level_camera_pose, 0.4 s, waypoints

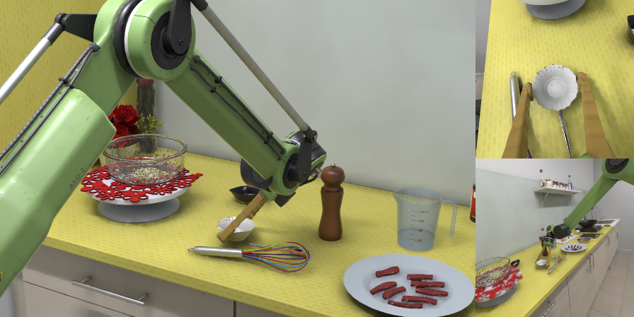R -6 719 1555, -53 79 31, 49 0 87, 87. Camera 1631, 0 34 94, 100 0 0
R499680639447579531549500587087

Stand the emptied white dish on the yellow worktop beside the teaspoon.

R499681639448580529549500587066
